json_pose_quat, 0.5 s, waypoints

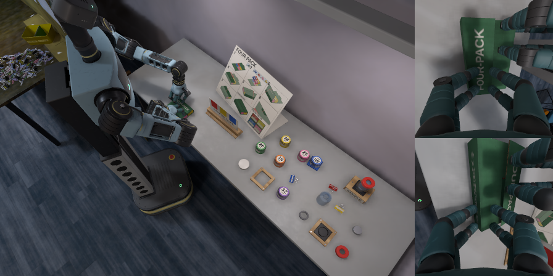R 286 45 30, 49 21 -85, 78 34 53, 20, tips 19 -18 131, 19 18 131, -19 18 131, -19 -19 131. L 309 131 48, -23 -10 -97, -89 -39 25, 15, tips 19 16 130, 19 -15 129, -19 -15 129, -19 15 129. Base. Camera 252 -810 1233, 10 48 -87, 94 -33 -8
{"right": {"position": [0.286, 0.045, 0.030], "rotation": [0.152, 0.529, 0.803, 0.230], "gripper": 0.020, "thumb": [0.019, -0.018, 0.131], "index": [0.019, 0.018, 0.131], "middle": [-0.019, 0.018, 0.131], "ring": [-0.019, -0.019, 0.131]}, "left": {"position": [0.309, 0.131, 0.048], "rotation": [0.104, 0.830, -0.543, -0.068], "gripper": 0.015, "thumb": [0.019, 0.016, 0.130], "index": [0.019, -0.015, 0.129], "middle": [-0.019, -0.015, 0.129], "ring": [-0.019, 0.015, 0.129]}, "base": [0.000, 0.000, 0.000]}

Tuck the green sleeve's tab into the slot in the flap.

{"right": {"position": [0.287, 0.045, 0.027], "rotation": [0.151, 0.529, 0.804, 0.225], "gripper": 0.019, "index": [0.019, 0.017, 0.132], "middle": [-0.019, 0.017, 0.132], "ring": [-0.019, -0.018, 0.131]}, "left": {"position": [0.314, 0.133, 0.047], "rotation": [0.053, 0.835, -0.547, -0.033], "gripper": 0.022, "thumb": [0.019, 0.019, 0.131], "index": [0.019, -0.019, 0.131], "middle": [-0.019, -0.019, 0.131], "ring": [-0.019, 0.018, 0.131]}}
